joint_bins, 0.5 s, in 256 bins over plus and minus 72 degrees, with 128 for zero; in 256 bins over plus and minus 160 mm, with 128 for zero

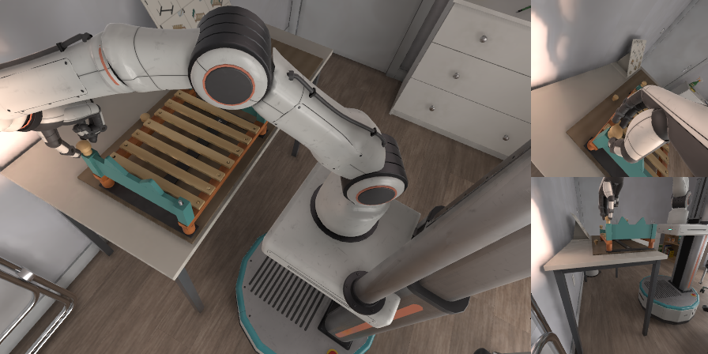R joints -33 43 68 -65 97 84, 683 247 987, -1 1 -100, 33 -94 -1, 32, tips 21 40 176, 34 93 178, 9 93 178, -14 56 91, -30 55 82. Torso joints 541. Base. Camera 81 421 1617, 24 -48 -84, -83 -55 8

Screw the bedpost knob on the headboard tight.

130 111 155 134 83 116 53 128 126 128 127 129 128 127 128 128 128 128 128 128 128 128 128 128 128 128
